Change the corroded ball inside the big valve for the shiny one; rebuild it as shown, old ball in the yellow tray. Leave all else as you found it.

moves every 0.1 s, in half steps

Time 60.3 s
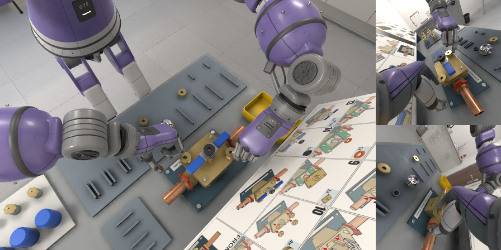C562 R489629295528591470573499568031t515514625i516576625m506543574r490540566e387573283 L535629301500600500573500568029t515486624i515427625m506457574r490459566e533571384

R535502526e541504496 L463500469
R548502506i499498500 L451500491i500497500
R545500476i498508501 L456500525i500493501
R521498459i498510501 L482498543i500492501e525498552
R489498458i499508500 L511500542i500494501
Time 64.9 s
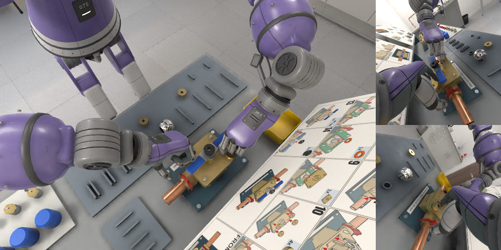C562 R495629291528591470573500568037t515514624i513588625m506543574r490540566e393573282 L529629305499600500574501568035t515485624i517414625m506457574r490459566e536572391

R475502515i502490500 L529500486501500499500i498509500
R475502513i503485501 L529500486501498499500i498513500
R477502511i503482500 L528500487i498518500
R479502508i503479500 L522500490i500521500
R486502509i502480499 L514502491i502519499
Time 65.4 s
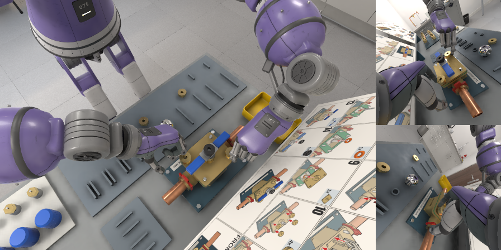C562 R490629295528591470573500569036t515514624i515585625m506543574r490540566e388573282 L535628302499600500573500568035t515486624i513415625m506457574r490459566e533571384

R512500519i501485499 L488500478i502514499
R537502528i500493499e541504496 L463500469i501506499
R550500507i499507501 L451500491i500498500
R545500476i498509501 L455500524i500493501e523502543
R518496459i499508501 L482496543i500491501
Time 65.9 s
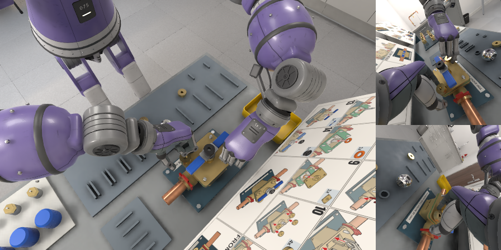C562 R498629296527591470573501569030t515514625i516576625m506543574r490540566e396574282 L527629300500600500573500568028t515485624i515428625m506457574r490459566e534572385

R489498458 L509500543
R473500476 L524502524i500496500
R473502497 L527500503
R476502508 L528500490i499504500
R475502515i502490500 L529500486i498508500
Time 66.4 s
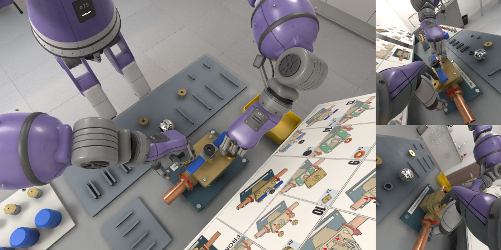C562 R494629291528591470573500568037t515514625i513589625m506543574r490540566e392573282 L530628305499600500574500568036t515485624i517413625m506457574r490459566e536572389

R474502514i502485500 L529500486i498513500
R475502513i503481499 L526500489i498518500
R478502510i502479499 L522500490i500520499
R486502509i502480498 L512502489i502519499
R511502521i501484498 L490502478i502514499
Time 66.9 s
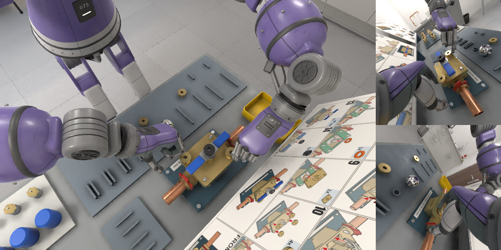C562 R489629295528591470573500569033t515514624i516581625m506543574r490540566e388573282 L535628301500600500573500568032t515486624i513421625m506457574r490459566e533571384

R535502526 L463500469
R548500506i499506502 L451498491i500501500
R545498476i498510502 L456500525i500494501e523500543
R519500461i498509501 L484500545i500491501
R489500461 L511498545
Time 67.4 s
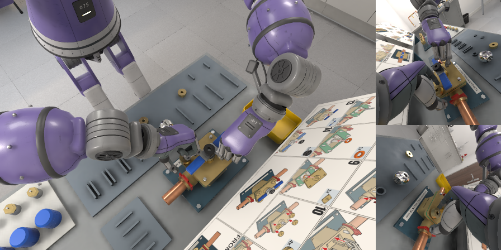C562 R498629294528591470573501569031t515514625i515577625m506543574r490540566e397574282 L527628302500600500573500568030t515485624i515425625m506457574r490459566e536571388

R473500476i500502500 L522500523i500496500
R474500496 L526500501
R475502507i501495500 L528502490
R475502515i502490500 L529500486i498508500
R475502515i503485501 L529500486i498512500
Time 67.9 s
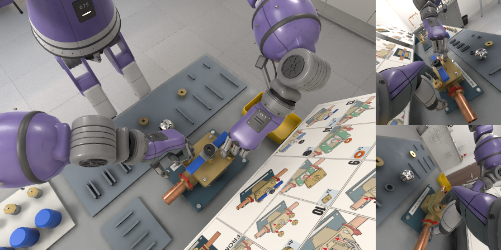C562 R493629292528591470573500568039t515514624i513592625m506543574r490540566e391573282 L531628304499600500574501567038t515486624i517408625m506457574r490459566e535572388

R475502513i504482501e480490498 L528500487i498518500
R478502510i503479500 L523502489i500520500
R486500509i502480499 L515502489i501520499
R511502521i500484498 L489500479i502515499
R537502528i499493499 L463498469i501505499
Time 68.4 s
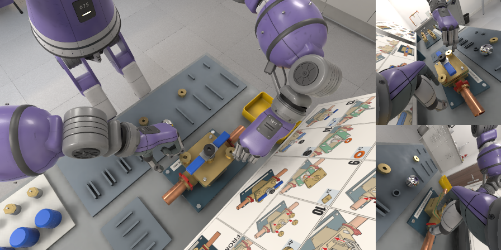C562 R490629296528591470573500569028t515514625i517570625m506543574r490540566e389573282 L534628300500600500573500568028t515486624i515429624m506457574r490459566e533571382

R548500506i498507501 L451500491i500495501
R544498475i499510501 L456500525i500492501e523502543
R519500461 L481500545i500492501e528498555
R491500459i500504500 L509498543
R475500474 L525500523
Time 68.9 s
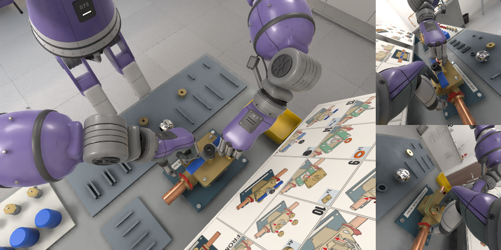C562 R497629291528591470573500569032t515514625i515579625m506543574r490540566e395573282 L528628305500600500573500568032t515485624i515421626m506457574r490459566e536571390

R471500496 L527502503
R475500510i500495500 L528502490i499505500
R475502515i502490500 L529500486i498508500
R474502514i503485500 L529500486i498513499
R475502513i503482500 L528500487i498518499
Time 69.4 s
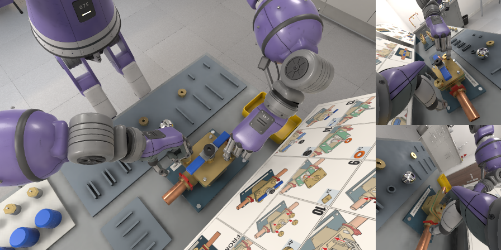C562 R492628293528591470573500568039t515514624i514591625m506543574r490540566e390573282 L533628303499600500574501568038t515486624i515409625m506457574r490459566e535571387

R479502508i502479500 L522502490i500520499
R486502509i501480499 L514502491i502519499
R512500519i501484499 L489500479i502513499
R535502526 L463498469i501506500
R550500507i499505501 L450498490i500497501
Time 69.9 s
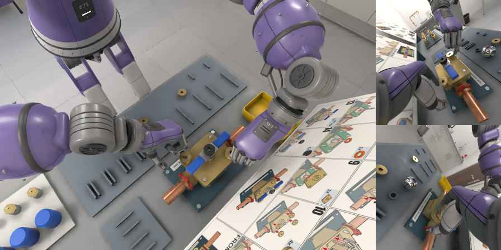C562 R492629297528591470573500569027t515514625i516569625m506543574r490540566e392574282 L533628299500600500573500568027t515486624i515430624m506457574r490459566e532571381

R545498476i498510501 L455500524i500493501
R518498459e514490496 L484500545i500492501e528498552
R488500460i499505500 L511500545
R473500476i500502500 L525500523i500497500
R474500499 L526502501
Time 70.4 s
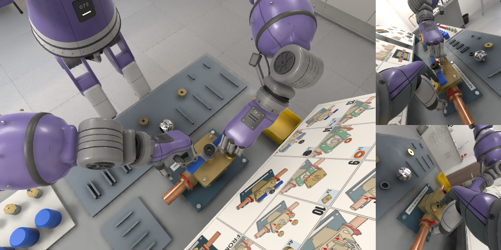C562 R496628291528591470573500569035t515514625i514584626m506543574r490540566e394573282 L529628305500600500573500568034t515485624i516416626m506457574r490459566e537571391

R476502508 L526500492
R475502515i502490500 L529500486i498508500
R474502514i503486500 L529500486i498513500
R475502513i504482500 L528500487i498518500
R478502510i503479500 L522500490i500520500
